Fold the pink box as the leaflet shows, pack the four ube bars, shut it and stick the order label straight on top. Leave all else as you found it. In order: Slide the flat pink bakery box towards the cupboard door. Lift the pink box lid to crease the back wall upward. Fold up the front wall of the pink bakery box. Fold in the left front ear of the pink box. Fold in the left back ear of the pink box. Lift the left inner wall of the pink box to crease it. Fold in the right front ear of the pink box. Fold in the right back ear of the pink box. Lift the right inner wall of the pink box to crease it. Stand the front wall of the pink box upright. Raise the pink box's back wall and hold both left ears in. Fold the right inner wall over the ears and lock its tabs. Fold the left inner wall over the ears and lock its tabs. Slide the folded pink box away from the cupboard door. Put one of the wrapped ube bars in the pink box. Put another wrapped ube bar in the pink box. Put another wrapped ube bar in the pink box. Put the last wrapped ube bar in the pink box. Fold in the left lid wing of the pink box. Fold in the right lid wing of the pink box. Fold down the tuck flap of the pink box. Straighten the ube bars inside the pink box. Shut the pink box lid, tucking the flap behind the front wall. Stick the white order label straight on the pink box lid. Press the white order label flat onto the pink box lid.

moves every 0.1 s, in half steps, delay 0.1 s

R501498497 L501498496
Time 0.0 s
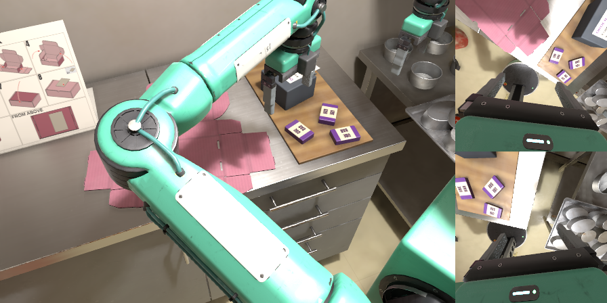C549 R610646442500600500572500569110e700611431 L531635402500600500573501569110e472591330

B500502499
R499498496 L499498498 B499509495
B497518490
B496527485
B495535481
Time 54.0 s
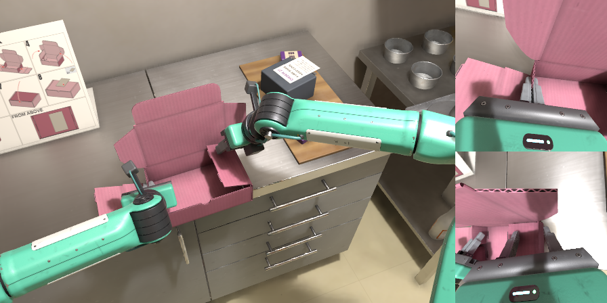C549 R497677400458581541586522546053e605616345 L449687384477560577596500528002e383646293

hold
hold
hold
hold
R500516500510506492497
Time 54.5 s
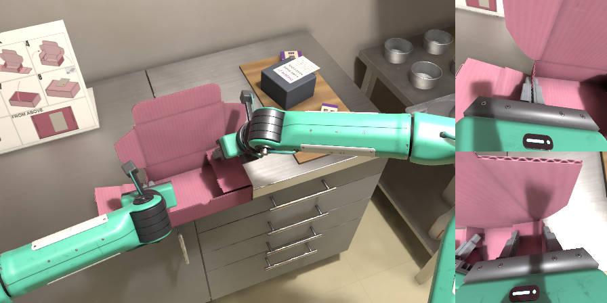C549 R496678400459580543587520546053e604616345 L449687384477560577596500528002e383646293

R500532500521514487493e468486505
R500536500525516485500e463492508
R504534501523514488492e469506515
R507530502516512490500
R504528501508510491493
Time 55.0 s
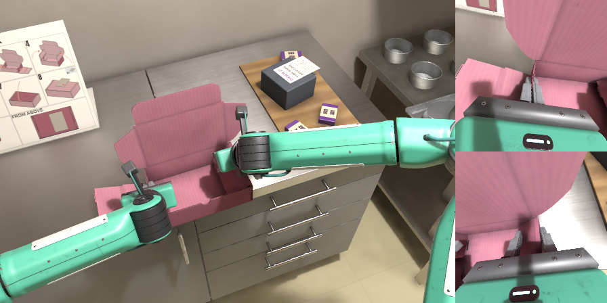C549 R497685400472574561593504538039e597614347 L449687384477560577596500528002e383646293

R505518502502506493500
R505510502499502496489
R510506503497500499500
R510504503499500498490
R512504504500502494490e501508504
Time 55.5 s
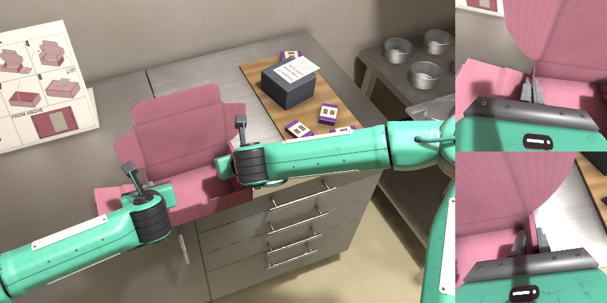C549 R499688401476574563594501535023e597615347 L448687384477560577596500529002e383646293

R513506506501502489500e496510506
R510508505501500489491e494508506
hold
R503508501500502494500
hold
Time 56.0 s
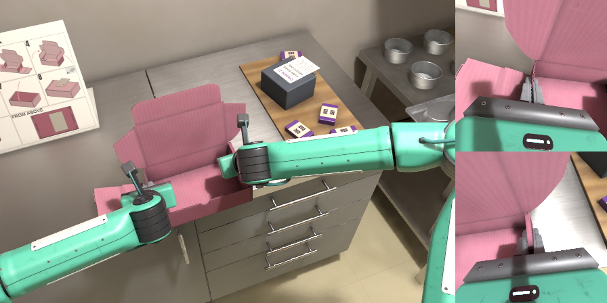C549 R500688401478574564594498535010e598616347 L448687384477560577596500529002e383646293

R503506501
hold
hold
L500500500500500500500
hold
R503506501499502498497
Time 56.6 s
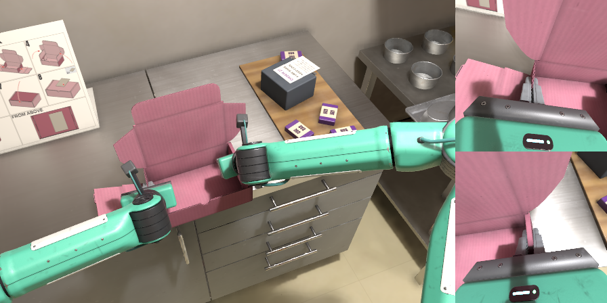C549 R500688401478574564594498535010e598616347 L448687384477561576596501528002e383645293

hold
L499498498500500500500
R503506501501502496500
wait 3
L501498497500500500513
hold
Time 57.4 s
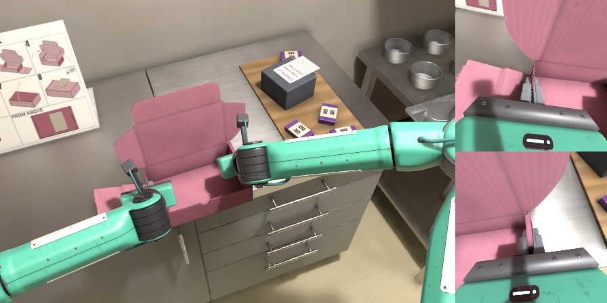C549 R500688401478574563594498535009e598616347 L448687384477561576596501528008e383645293

hold
hold
R503510501 L500488500504500499500
R503518503 L501464502506498500500
R501526504 L501446502501500496500
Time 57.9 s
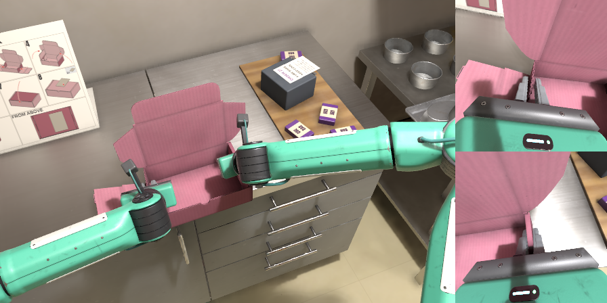C549 R500688401478574563594498535009e598617347 L448684384477559577596500529015e383644293

R501534504 L500438500492506488497
R501538504 L496444495483512474500
L496454489472520461497
L494458487465526453488
L495458487465528448500
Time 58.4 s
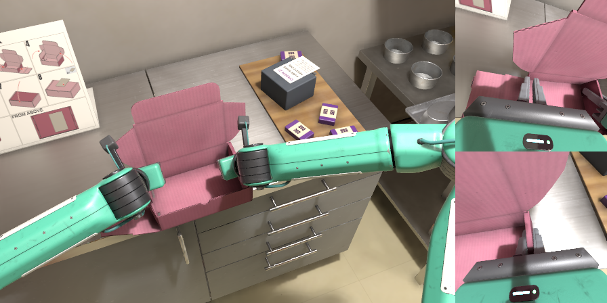C549 R500689401477574564594499535009e598618348 L448669382505576565596478518000e377641285

L490466501473522458500
L477478525484512478500
L469488544492506490500
L466498554
L476504527
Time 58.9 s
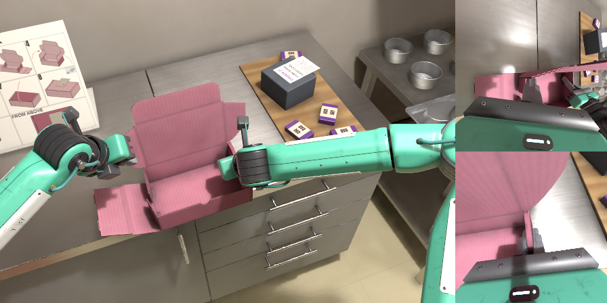C549 R500689401477574564594499535009e598618348 L442664389529581551591460511000e377645287

L496506470
L513506421
L521508395
L525512388
L524514386e462498439
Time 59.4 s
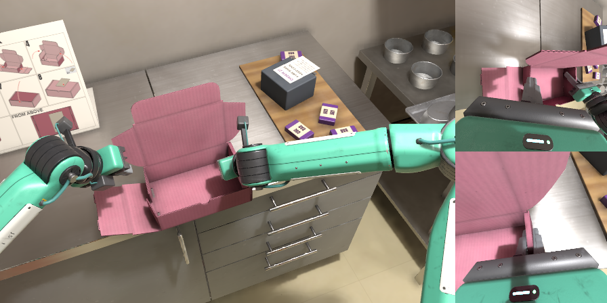C549 R500689401477574564594499535009e598618348 L445666369528580552591460511000e368647275

L515526389494502489500e460512431
L502546396484508472500e454544421
L482564411478512459500
L458574434477512457500
L444572460481510462500
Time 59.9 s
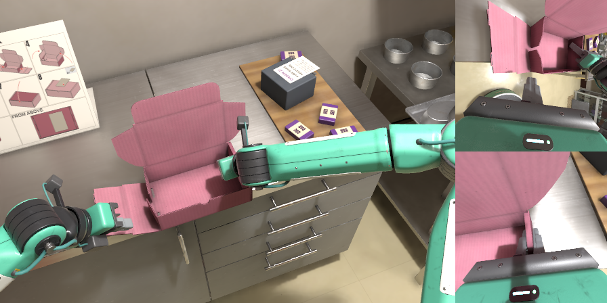C549 R500689401477574564594499535009e598618348 L444677345548577541581443512000e357659253

L445560481488506470500
L459542491494502481500
L480518496
hold
L503500501
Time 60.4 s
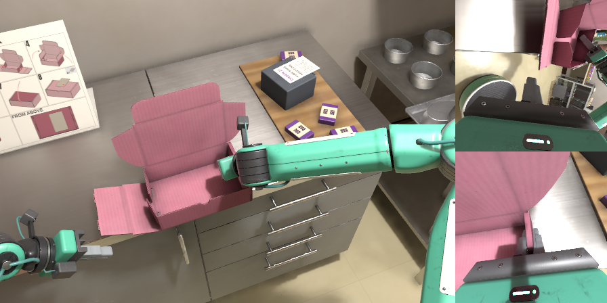C549 R500689401477574564594499535009e598618348 L433688341564569534569429514000e354666243

hold
hold
L501500502
L501502504
hold
L501500504
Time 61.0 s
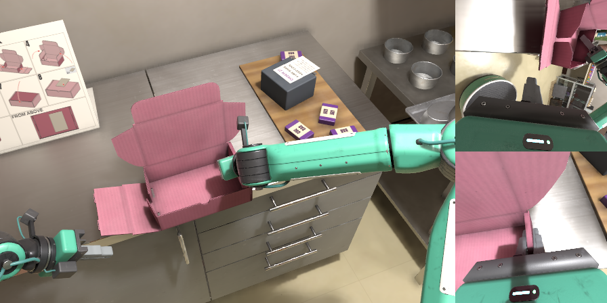C549 R500689401477574564594499535009e598618348 L434689341563570534570430514000e354666243

hold
hold
L488506525
L475510551e510500537
L481494561499500503500
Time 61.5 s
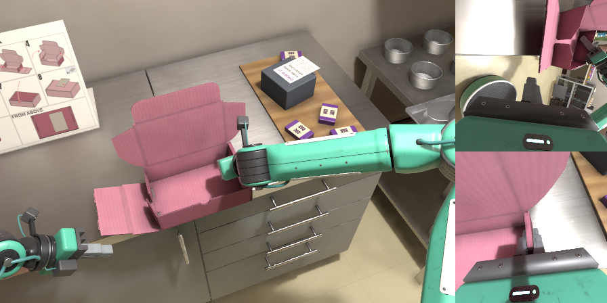C549 R500689401478574564594499535009e598617348 L432689345563570534570430514000e355667247

L493474560499500504500
L505460551501500508500
L510454547501498510500
L507458546501498510500
L504468543501498508500
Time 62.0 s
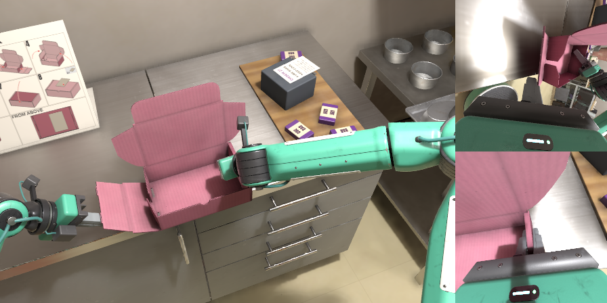C549 R500689401478574564594499535009e598617349 L431680361558574534574435514000e360662261

L503482528500498506500
hold
hold
hold
hold
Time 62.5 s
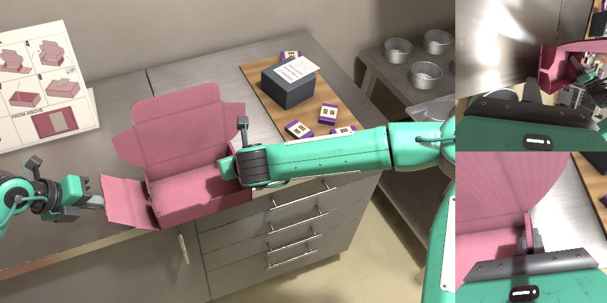C549 R500689401478574564594499535009e598617349 L431678364556575534576437515000e362660265

L507486527501498508510
L514470552502496518512
L522462564503496527500
L526462565503494528522
L543470557507492532500
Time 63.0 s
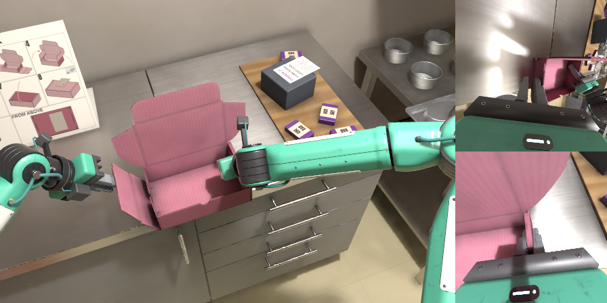C549 R500689401478574564594499534009e598617349 L435670377541583537585450517033e370651279

L555480545510490535525
L557502531512492530500
L551522525516494522515
L538536519518496517500
L530540513520496514483
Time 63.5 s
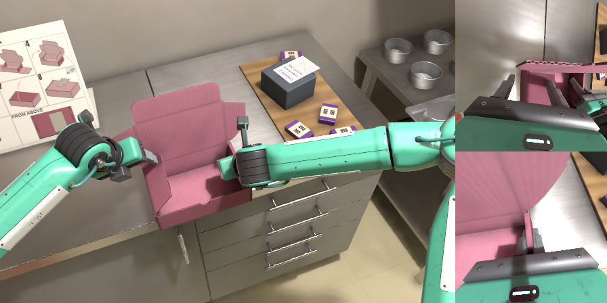C549 R500689401478574564594499534009e598617349 L449673386515584552594472518070e380643290

L524538509518494515500e510498509
L521530506515494518500
L511516502508496512500
L504506501501498504500
hold
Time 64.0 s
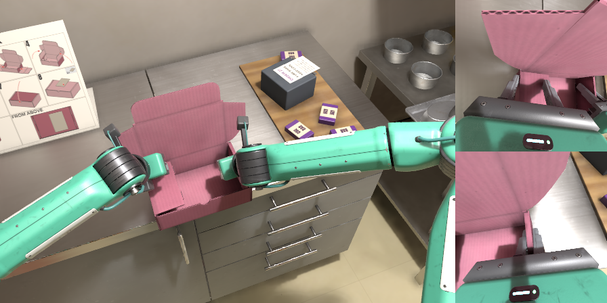C549 R500689401478574564594499534009e598617349 L453678387505580560596480519053e382642292

hold
hold
hold
L500518500504494511500
L499534498508486523493
L499538496509484526500
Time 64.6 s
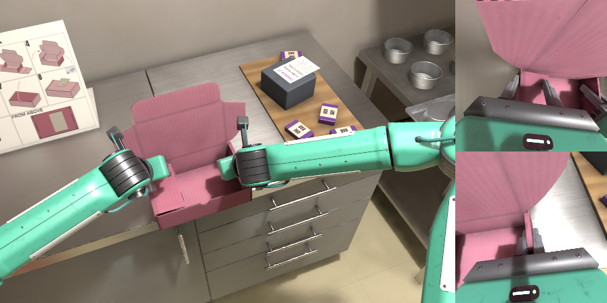C549 R500689401478574564594499534009e598617349 L453681387495578562596487524047e384641294

L499534498510486522492
L496536499503488516500
L497532499497492510492
L496522499498496505500
L498514501498500501490
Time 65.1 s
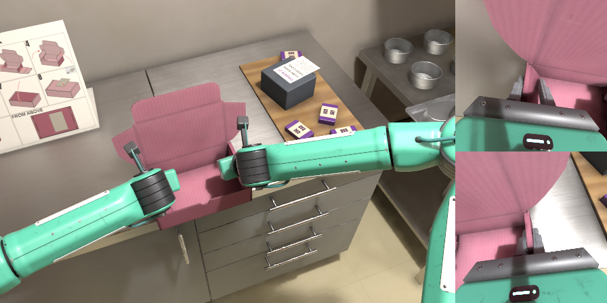C549 R500689401478574564594499534009e598617349 L450687386477574564594501533026e388640297

L493508498499500498489
L493508498497500499490
L490508497497500503490
L488508496496500508500
L488510496494500508490
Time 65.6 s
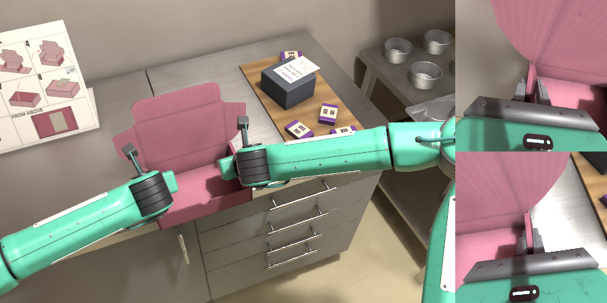C549 R500689402478574564594499534009e598617349 L449687385478573564595500532018e387640296

L490510497494498506490
hold
L496512499495500504496
hold
hold
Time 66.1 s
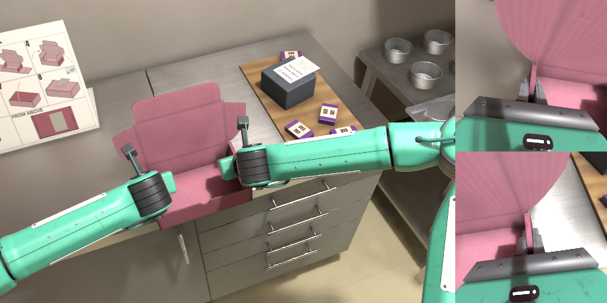C549 R500689402478574564594499534009e598617349 L449687385477573564595502532010e387640296

L498518501
L498526501496498501497
L498532501496498501506
L499536503
hold
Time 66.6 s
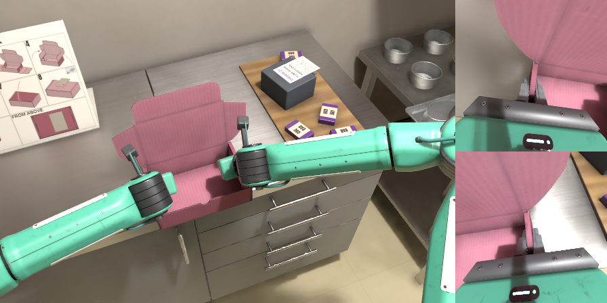C549 R500689402478574564594499534009e598617349 L448690385477574563594502533010e387641296

hold
hold
R498508501501500497500 L499506503
R495494498500500500500 L499494503500500500500
R487486492 L491486499500502500500
R477480482501502497500 L480480492
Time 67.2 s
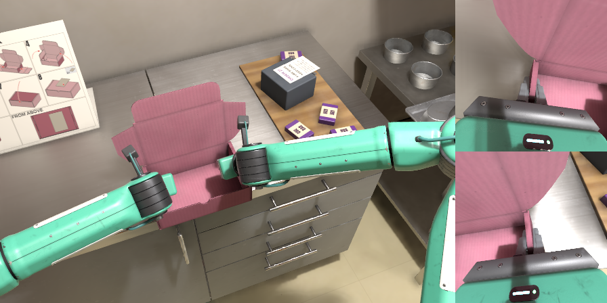C549 R499689402478574563594500534009e597617348 L447689385477575562595502532009e386641295

R464482468501504497500 L466484482502506499500
R454492463502506499500 L455492479502508499500
R447498463502508499500 L449496481501508502500
R448500465499506498500e434486506 L452498483501508502500
R458498470499504498500 L463498485500506500500
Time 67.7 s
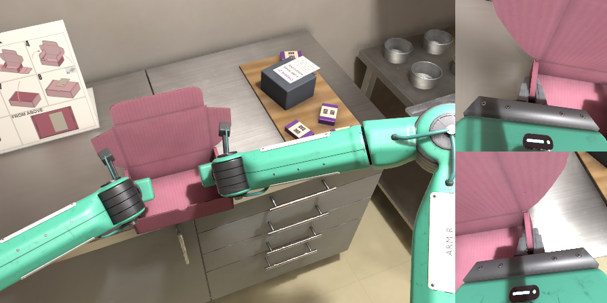C549 R488687394482574565596499527009e585613350 L435688381482574564597502525009e376642284

R471498476499502498500 L475496489500504500500
R485498486 L492496494
hold
hold
hold
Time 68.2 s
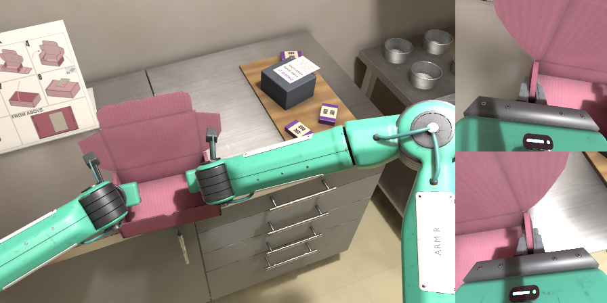C549 R485687391484574565597499525009e580612350 L431688380483575564597502524009e373642281

B502495503
B505486507
L507498502 B508475513
B511466518
B514458522
